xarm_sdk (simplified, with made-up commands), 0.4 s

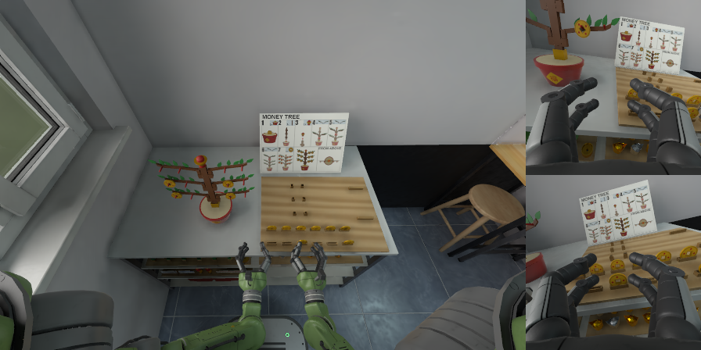R 387 -162 88, 100 2 -8, 0 -98 -19, 46, tips 18 -31 147, 18 31 147, -18 31 147, -18 -31 147. L 386 32 89, 100 -1 -8, 0 -99 11, 46, tips 18 31 147, 18 -31 146, -18 -30 147, -18 31 147. Base. Head 0 52. Camera 105 0 890, 61 0 -79, 0 -100 0
right.set_servo_cartesian([387.2, -162.4, 88.1, -114.4, -78.1, -65.2])
right.set_gripper_position(307)
right.move_thumb(18.3, -31.0, 146.8)
right.move_index(18.4, 30.6, 146.8)
right.move_middle(-18.4, 30.7, 146.7)
right.move_ring(-18.4, -30.9, 146.7)
left.set_servo_cartesian([386.4, 32.4, 88.6, 126.5, -82.0, 53.1])
left.set_gripper_position(308)
left.move_thumb(18.3, 31.0, 146.8)
left.move_index(18.4, -30.8, 146.3)
left.move_middle(-18.4, -30.3, 146.6)
left.move_ring(-18.4, 30.8, 146.6)
base.move(0.0, 0.0, 0.0)
head.move(0.0, 52.1)

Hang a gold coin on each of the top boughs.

right.set_servo_cartesian([387.5, -163.8, 87.6, -114.4, -78.1, -65.2])
right.move_index(18.4, 30.7, 146.7)
right.move_middle(-18.4, 30.8, 146.6)
right.move_ring(-18.4, -31.0, 146.7)
left.set_servo_cartesian([386.8, 31.1, 88.4, 126.8, -82.0, 52.9])
left.move_thumb(18.3, 31.0, 146.7)
left.move_index(18.4, -30.8, 146.2)
left.move_middle(-18.4, -30.3, 146.5)
left.move_ring(-18.4, 30.9, 146.6)
base.move(0.7, -104.5, 0.1)
